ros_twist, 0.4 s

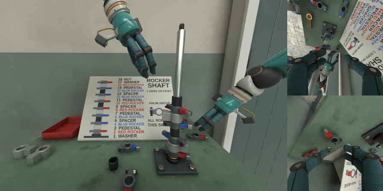R 553 -237 72, 31 50 -81, -75 65 12, 40, tips 0 -29 146, 12 27 146, -12 28 146. L 481 -4 278, 9 -44 -90, 97 26 -3, 42, tips 0 30 145, 12 -29 147, -12 -29 146. Base. Head 0 11. Camera 188 0 262, 98 0 -19, 0 -100 0

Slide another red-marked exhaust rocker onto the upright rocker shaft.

right_twist: {linear: {x: 0.009, y: 0.004, z: -0.014}, angular: {x: 0.00, y: -0.01, z: 0.01}}
right_gripper: {position: 0.039}
right_thumb: {thumb_x: 0.000, thumb_y: 0.000, thumb_z: 0.000}
right_index: {index_x: 0.000, index_y: 0.000, index_z: 0.000}
right_middle: {middle_x: 0.000, middle_y: 0.000, middle_z: 0.000}
left_twist: {linear: {x: 0.000, y: 0.000, z: 0.000}, angular: {x: 0.00, y: 0.00, z: 0.00}}
left_gripper: {position: 0.042}
left_thumb: {thumb_x: 0.000, thumb_y: 0.000, thumb_z: 0.000}
left_index: {index_x: 0.000, index_y: 0.000, index_z: 0.000}
left_middle: {middle_x: 0.000, middle_y: 0.000, middle_z: 0.000}
cmd_vel: {linear: {x: 0.000, y: 0.000}, angular: {z: 0.000}}
head: {pan: 0.00, tilt: 0.00}
